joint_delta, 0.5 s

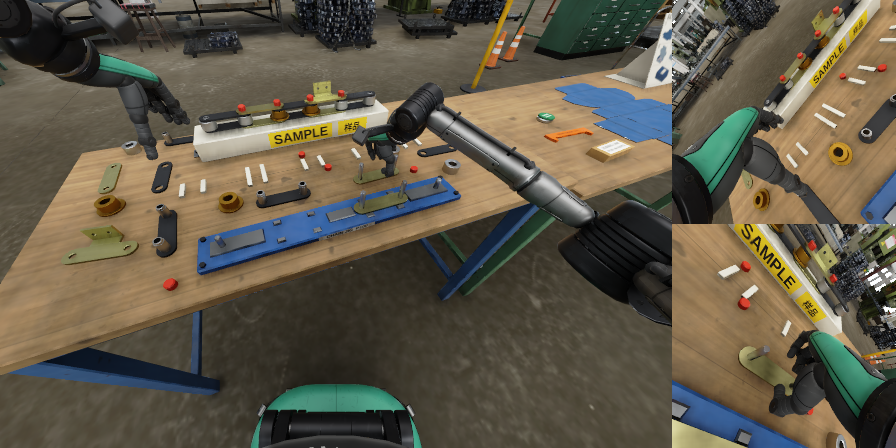R joints 75 31 -61 84 45 -71 22, 656 -112 28, 6 -13 -99, 93 37 1, 29, tips 16 17 107, 16 78 107, 6 44 74, -10 41 66, -21 39 60. L joints 86 70 -54 109 69 -82 35, 549 308 180, 1 1 -100, -100 0 -1, 96, tips 15 12 123, 21 -106 124, 4 -106 125, -13 -107 122, -28 -104 102. Torso joints 198. Base. Head 0 40. Camera 162 0 390, 64 0 -77, 0 -100 0

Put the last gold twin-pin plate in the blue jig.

R470497491488477533506501t500500500i500501501m500500500r500500500l500500500 B500500500
